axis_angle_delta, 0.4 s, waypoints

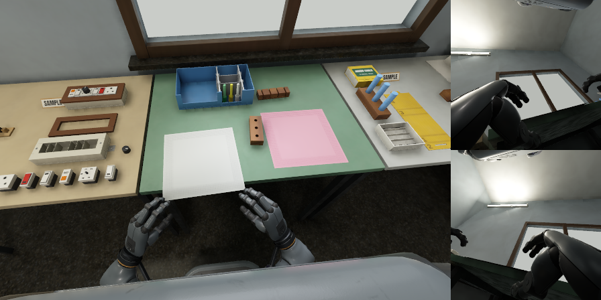R 329 -85 772, 73 67 -13, 19 -1 98, 65, tips 17 6 124, 27 87 125, 6 87 125, -13 40 66. L 327 149 767, 75 -65 -15, -20 0 -98, 64, tips 17 -6 124, 27 -87 125, 6 -87 124, -13 -41 67. Base. Camera 121 -7 1362, 56 -5 -83, -9 -100 0

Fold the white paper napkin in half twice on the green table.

right position: 1.3 0.5 0.0; rotation: -0.76 -0.07 0.65 0.9; gripper: 4.8; thumb: 0.0 1.1 0.0; index: -0.1 -1.0 0.0; middle: 0.0 -1.1 0.0; ring: 0.0 0.0 -0.1
left position: 1.8 -0.7 0.2; rotation: -0.01 -0.02 1.00 1.0; gripper: 4.6; thumb: 0.0 -1.2 0.0; index: -0.1 1.1 0.0; middle: 0.0 1.1 0.0; ring: 0.0 0.0 0.0
base: 0.0 0.0 0.0
